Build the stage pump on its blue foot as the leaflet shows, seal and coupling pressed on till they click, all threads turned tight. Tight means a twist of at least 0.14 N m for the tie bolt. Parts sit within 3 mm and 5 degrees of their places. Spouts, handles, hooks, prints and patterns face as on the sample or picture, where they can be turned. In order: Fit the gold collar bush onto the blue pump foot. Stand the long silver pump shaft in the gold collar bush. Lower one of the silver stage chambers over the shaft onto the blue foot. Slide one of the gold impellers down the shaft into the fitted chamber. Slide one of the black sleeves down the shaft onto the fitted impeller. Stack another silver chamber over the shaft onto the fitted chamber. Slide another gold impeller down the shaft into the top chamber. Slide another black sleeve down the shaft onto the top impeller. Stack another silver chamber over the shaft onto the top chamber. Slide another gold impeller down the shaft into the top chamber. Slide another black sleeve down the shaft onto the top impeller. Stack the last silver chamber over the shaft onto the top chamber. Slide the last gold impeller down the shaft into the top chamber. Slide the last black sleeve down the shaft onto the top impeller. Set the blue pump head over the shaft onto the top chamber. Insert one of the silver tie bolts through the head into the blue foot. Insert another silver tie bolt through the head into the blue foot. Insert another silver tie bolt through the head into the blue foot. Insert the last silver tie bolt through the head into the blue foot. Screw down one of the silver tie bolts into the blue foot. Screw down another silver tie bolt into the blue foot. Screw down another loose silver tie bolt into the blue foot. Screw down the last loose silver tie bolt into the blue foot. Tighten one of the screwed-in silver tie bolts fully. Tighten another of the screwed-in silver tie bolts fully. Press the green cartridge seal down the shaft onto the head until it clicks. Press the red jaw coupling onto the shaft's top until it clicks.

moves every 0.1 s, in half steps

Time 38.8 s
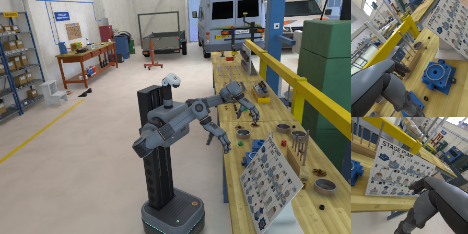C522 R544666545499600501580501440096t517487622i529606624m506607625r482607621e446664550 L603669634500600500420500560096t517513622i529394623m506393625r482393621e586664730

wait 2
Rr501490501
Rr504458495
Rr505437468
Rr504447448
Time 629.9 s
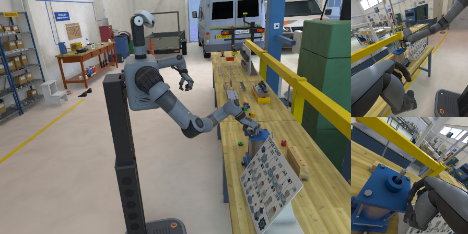C522 R599679587505600497586494449001t518533607i525557609m506544571r487540563e512631532 L506635697472590468425500566010t518472608i526435609m506456574r487460567e417594712

R497500501498598499500t502516492i499485490r500500498
R497500501498598499500t501505498i500494497m500500501r500500501
R496500502500592500500t500499500i500501500
R496498502500560500500t500498500
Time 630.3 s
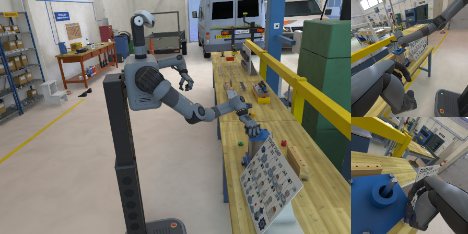C522 R598679587502600494535493407001t517533607i525558610m506544572r487540564e516624557 L506635698472590468425500566010t518472608i526435609m506456574r487460567e417594712

R496498502499518502500t500497500i500502500
R500498500500462500500t500496500i500502499e493526452
R502498497500416500500t500495500i500506499m500500501r500500501
R499500495500398500500t500497500i501506499m500500502r500500502
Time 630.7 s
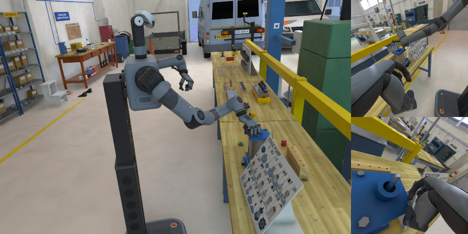C522 R598678587503600494565493425008t517529607i525562609m506544572r487540564e515627550 L506635698472590468425500566010t518472608i526435609m506456574r487460567e417594712

R500500496500396500500t500504500i500497500m500500503r500500503e475526375
R505502496500394500500t500504500i500496500
R508502498501402498500t500504500
R504502500501442498500t500503500i499495500
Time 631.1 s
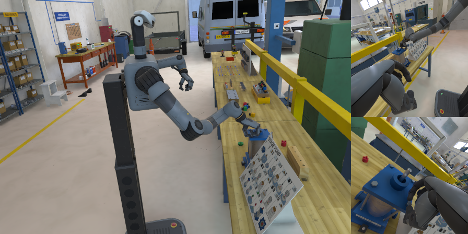C522 R599679587507600498599493485003t517532607i525559609m506544575r487540567e511630526 L506635697472590468425500566010t518472608i526435609m506456574r487460567e417594712

hold
R502498501502502501500t500498500i500501500
R502500501502514501500t501506496i499493495m500500498r500500498
R500500500500546500500t503516491i499486489m500500497r500500497e507506543
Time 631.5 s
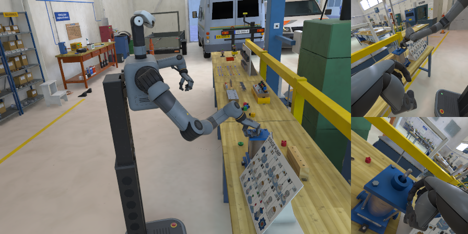C522 R599679587506600498598494480001t517533607i525557608m506544574r487540566e511630524 L506635697472590468425500566010t518472608i526435609m506456574r487460567e417594712

R498500499500578500500t503519490i499483489
R497498501500596500500i499483488m500500497r500500497
R497498501500600500500t503516492i499486491
R496498502498600499500t501505497i500495497m500500501r500500501
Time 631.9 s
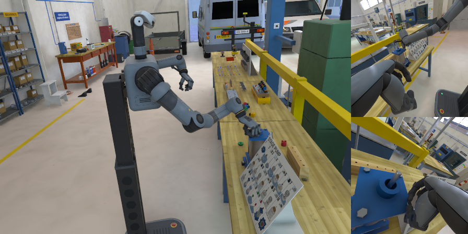C522 R599679587503600495562494422001t517533607i525557608m506544571r487541563e514630545 L506635697472590468425500566010t518472608i526435609m506456574r487460567e417594712

R496498502498592499500t500499500i500501500
R495498504498560499500t500498500i500502500
R495496504500524500500t500497500i500502500
R497498501500506500500t500496500i500502499
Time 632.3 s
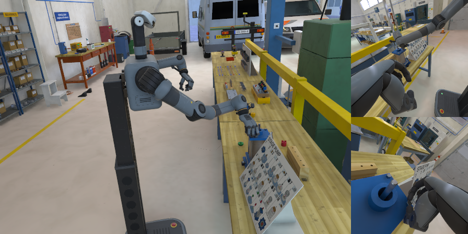C522 R598678588501600493530493405004t517531607i525560609m506544573r487540565e517622561 L506635697472590468425500566010t518472608i526435609m506456574r487460567e417594712

Rt500496500i500503499
Rt500498500
Ri500503500m500500501
R502500501500492500500i500502501r500500501
